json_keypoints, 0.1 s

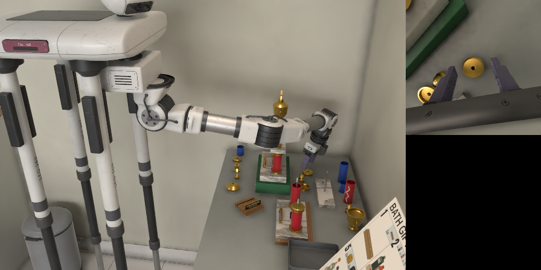R 761 332 48, -22 12 -97, 49 87 0, 57. Base. Camera 625 -1096 856, -19 88 -44, 98 20 -3
{"arm": {"points": [787.1, 317.6, 164.1, 741.8, 298.8, 48.0, 779.6, 366.0, 48.0]}, "base": [0.0, 0.0, 0.000]}

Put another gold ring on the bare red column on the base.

{"arm": {"points": [788.3, 314.2, 154.1, 743.1, 295.4, 38.0, 780.9, 362.6, 38.0]}, "base": [-0.2, 0.0, 0.000]}
